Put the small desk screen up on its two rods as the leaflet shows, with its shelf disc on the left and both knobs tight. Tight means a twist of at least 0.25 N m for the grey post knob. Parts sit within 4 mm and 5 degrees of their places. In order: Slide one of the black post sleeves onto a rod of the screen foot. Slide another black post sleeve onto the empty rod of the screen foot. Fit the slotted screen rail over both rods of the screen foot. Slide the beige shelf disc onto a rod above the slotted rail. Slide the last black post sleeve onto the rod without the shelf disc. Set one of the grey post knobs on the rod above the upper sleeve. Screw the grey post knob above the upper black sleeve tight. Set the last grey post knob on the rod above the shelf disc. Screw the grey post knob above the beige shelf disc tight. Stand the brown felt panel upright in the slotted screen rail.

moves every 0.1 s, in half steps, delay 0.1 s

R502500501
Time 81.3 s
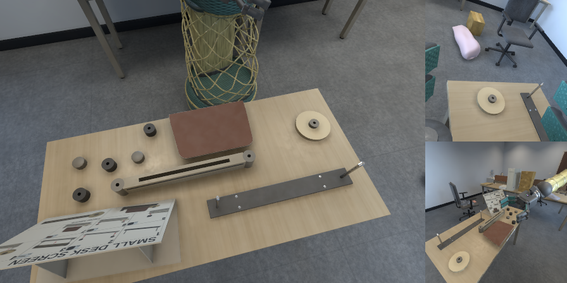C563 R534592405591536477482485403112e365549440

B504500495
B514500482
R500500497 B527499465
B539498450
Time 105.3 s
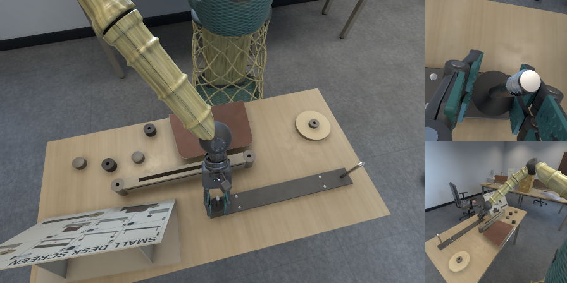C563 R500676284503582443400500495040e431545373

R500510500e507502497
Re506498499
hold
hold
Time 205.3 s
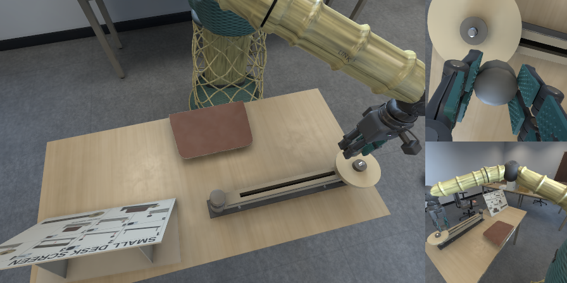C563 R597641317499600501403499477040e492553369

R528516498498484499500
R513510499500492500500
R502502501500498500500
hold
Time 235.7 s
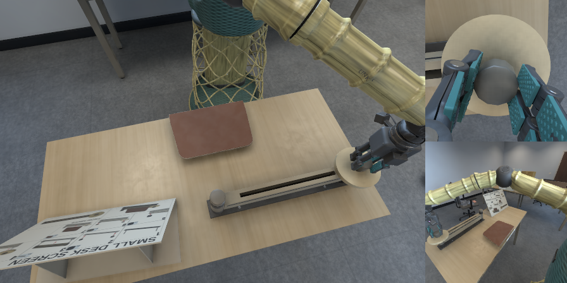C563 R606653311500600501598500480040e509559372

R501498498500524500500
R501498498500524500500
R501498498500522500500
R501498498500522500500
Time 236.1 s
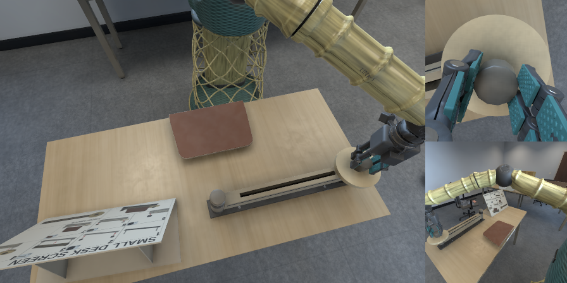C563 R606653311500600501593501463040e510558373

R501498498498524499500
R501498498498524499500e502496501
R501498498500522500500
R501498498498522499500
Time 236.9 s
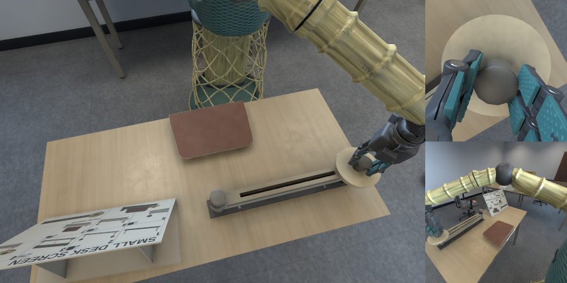C563 R606653311499600501575501434040e512555374

R501498498498524499500e500496500
R501498498498522499500
R501496498498522499500
R501496498498522499500
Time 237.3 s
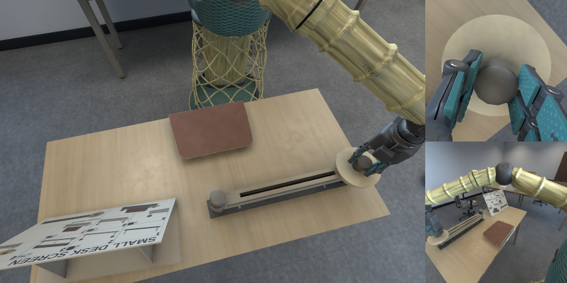C563 R606653311499600501562501422040e513555375

R501496498498522499500
R501496498498522499500
R501496498498516499500
hold
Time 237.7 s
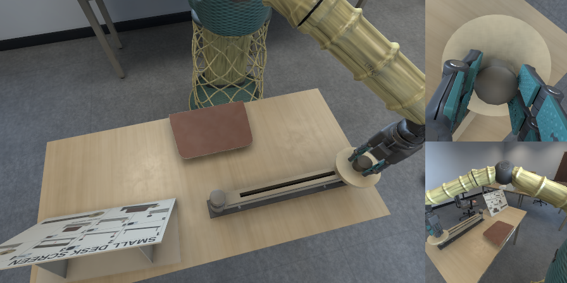C563 R606653311499600501549501413040e514554376

hold
R501496498498508499500
R501496498498518499500
R501496498498522499500
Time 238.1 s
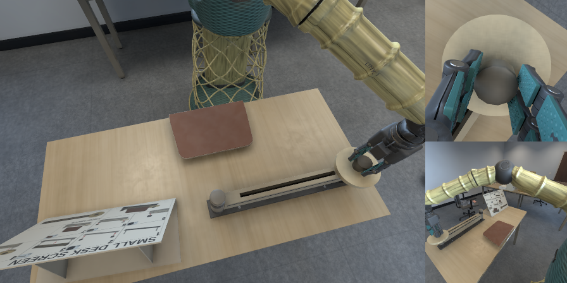C563 R606653311499600501544501410040e514553376

R501496498498522499500e502496501
R501496498498524499500
R500500500500496500500
hold
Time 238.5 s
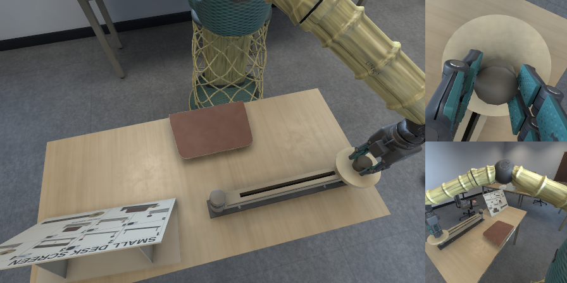C563 R606653311499600501531501405040e515553377

hold
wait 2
R500500500500504500500
R500500500500512500500
R500500500500512500500
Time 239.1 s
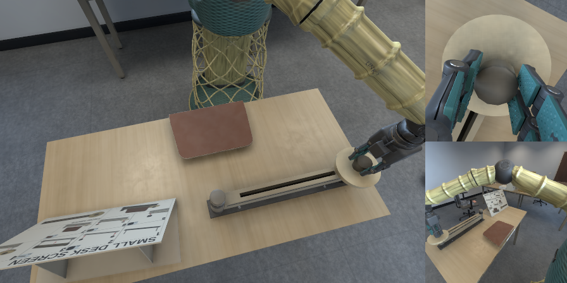C563 R606653311499600501535501406040e515553377

hold
hold
R500500500500504500519
hold
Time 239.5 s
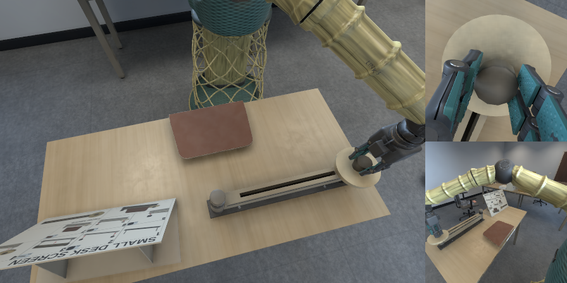C563 R606653311499600501531501405040e515552377

hold
hold
R500488500500498500500
R500468500500496500500
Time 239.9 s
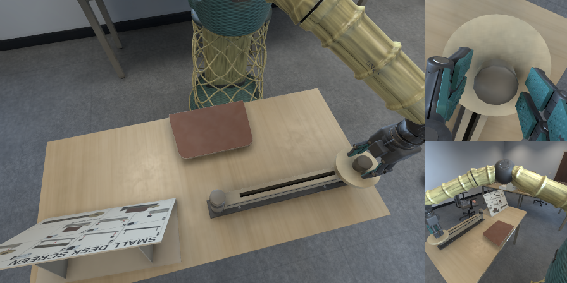C563 R606653311499600501530502405060e515552377

R494448501500496500500
R485438504502500501500
R465448507506506502495
R441472509510512503500e448474490
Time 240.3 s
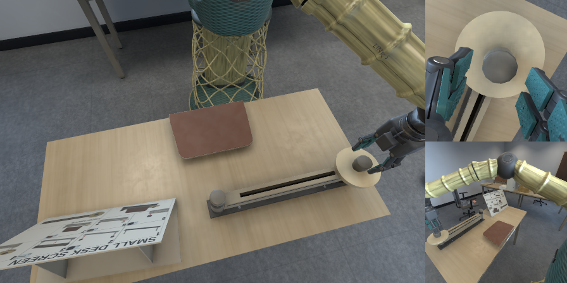C563 R604642311499600502531502405060e513546378

R416496510518516503500
R400512512520520502500
R393518514522522504500
R394524517523524502500e413500477
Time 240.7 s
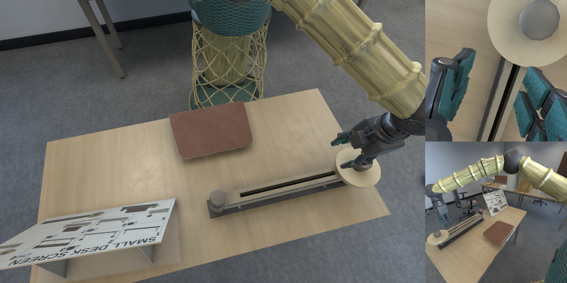C563 R585641314498599514518515403055e500541376

R393526514527526500500e406510476
R392526513528528498500e406516476
R396524514528528498500e408518480
R402522513527528497500e409522483
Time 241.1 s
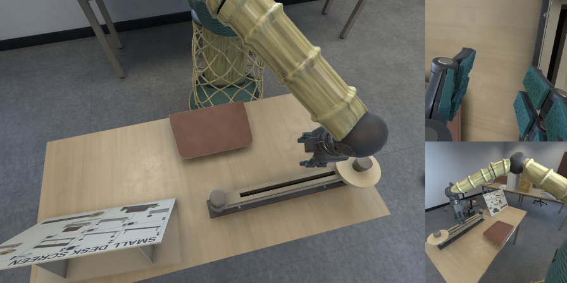C563 R562646317503594533499533406055e480541371

R403522511528526496500e406526486
R406522511529526494500e407528489
R409518510527526493500e407530492
R410516509526526492500e405530498
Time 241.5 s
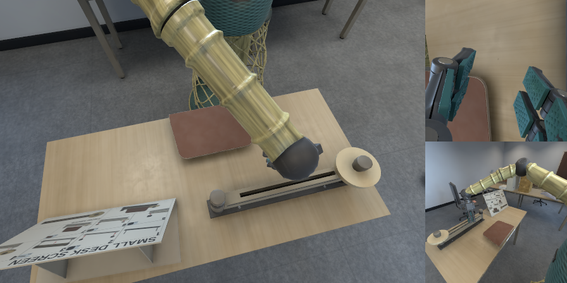C563 R541651319515585550482552416055e459546368

R409516510526526492500e403534501
R410514509527526490500e402536505
R410512509525526489500e404536509
R411512510524526488500e403536514
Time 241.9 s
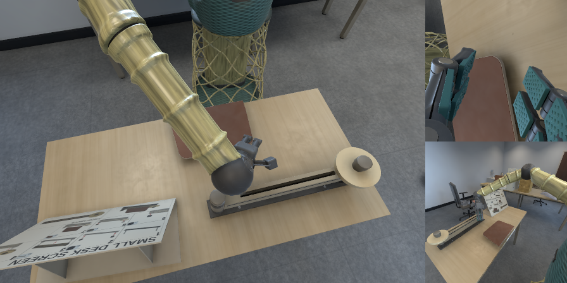C563 R521654321532573560471568433055e438553368

R411510507524526488500e405538518
R409510506523526485500e406538523
R407510509523526485500e406540528
R405508508522526484500e403540535
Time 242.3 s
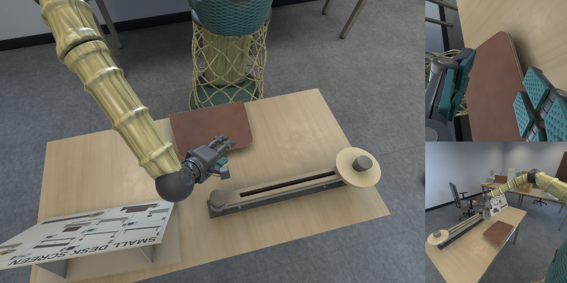C563 R501656323552557563468582452055e417561373

R403506508520526482500e403540541
R400506509520528482500e407542543
R397504509520526482500e409540550
R394504510517526483500e414542551
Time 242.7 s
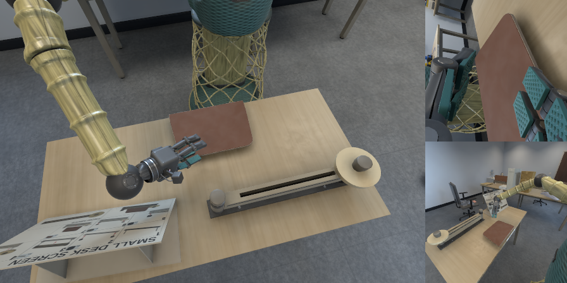C563 R479657324571540558471592473055e395570382

R395506508516524482500
R399508510513522482500
R413512511509518484500
R430514511507514487500
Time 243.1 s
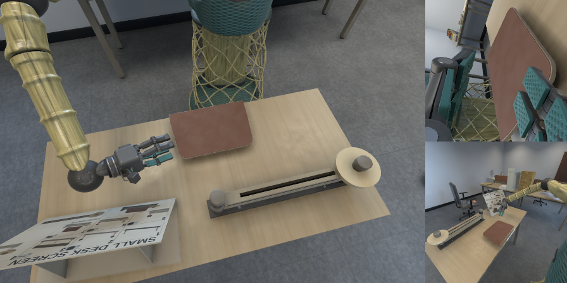C563 R456659326585524548480597487055e378578393

R452522512507512490500e468532526
R470530510506510492500e479530519
R483524507502506494500e489524509
R495512504
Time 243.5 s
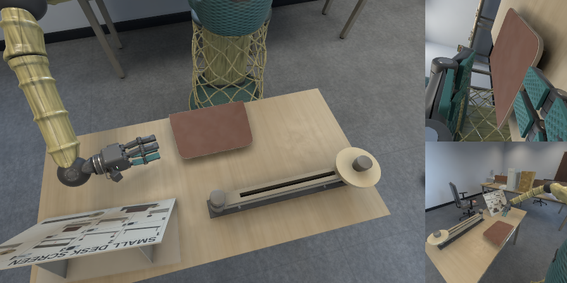C563 R446664328590515541487599493055e371584400

hold
hold
hold
hold
hold
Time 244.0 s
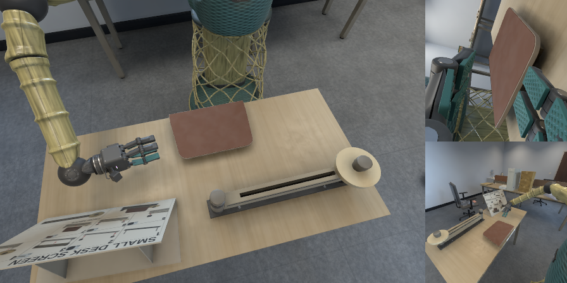C563 R446665328590515540487599493055e370585400

R504498501
hold
R502498501
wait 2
R511514505
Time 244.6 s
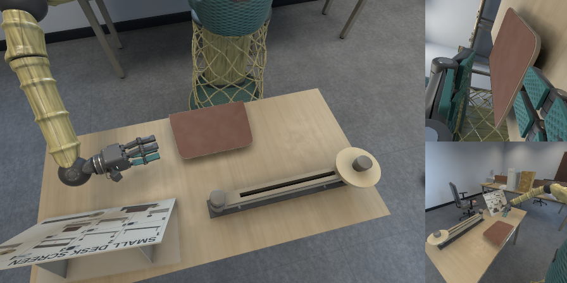C563 R446665328590515541487599493055e370585400

R522532511
R528546516
R534550517502500501500
R540538519
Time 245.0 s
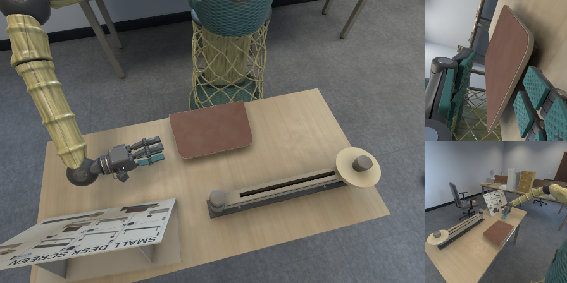C563 R450671330590515541487599493055e372587398

R546522521e502512497
R542508521500502500500
R536502519
R532500514
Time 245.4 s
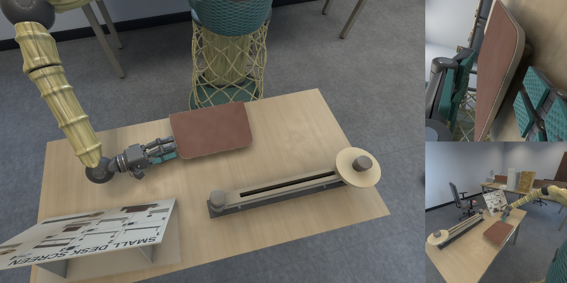C563 R459677335590514540487599494055e373590397

R529498511
R521498508
R513498507500500500487
R504494501
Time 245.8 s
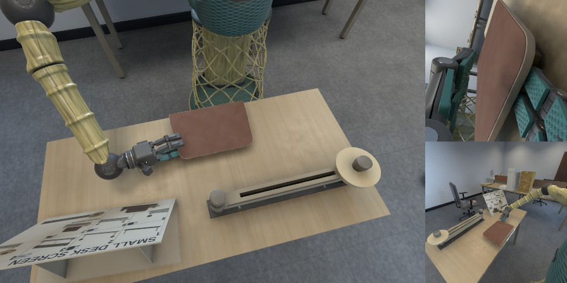C563 R465677337590515540487599494055e373589397

R500488500500500500478
R500484500
R500484500500500500486
R500486500
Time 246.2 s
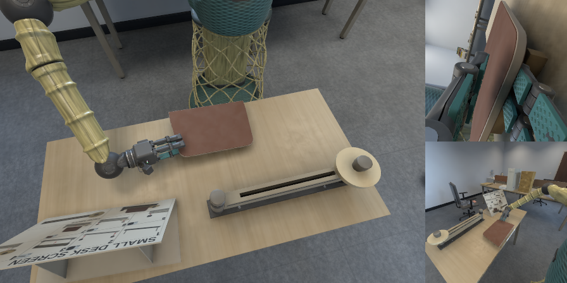C563 R465675338590515540487599494028e373588397

R500488500500500500483
R500492500
R500494500
hold
